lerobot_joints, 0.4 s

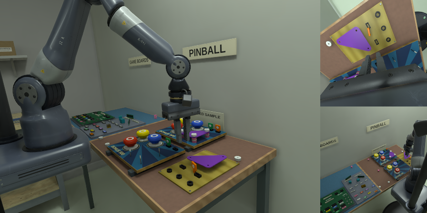R joints 41 42 92 0 47 61, 398 -288 82, 0 0 -100, -98 21 0, 17. Torso joints 495. Base. Camera 12 -725 312, 56 80 -21, 80 -59 -9
{"j1.pos": 40.6, "j2.pos": 41.6, "j3.pos": 91.6, "j4.pos": 0.4, "j5.pos": 46.7, "j6.pos": 61.3, "grip.pos": 16, "t1.pos": 494.8, "forward.pos": 0.0, "left.pos": 0.0, "turn_left.pos": 0.0}

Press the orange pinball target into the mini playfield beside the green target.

{"j1.pos": 47.2, "j2.pos": 47.1, "j3.pos": 84.4, "j4.pos": -0.1, "j5.pos": 48.6, "j6.pos": 65.0, "grip.pos": 16, "t1.pos": 494.8, "forward.pos": 0.0, "left.pos": 0.1, "turn_left.pos": 0.0}
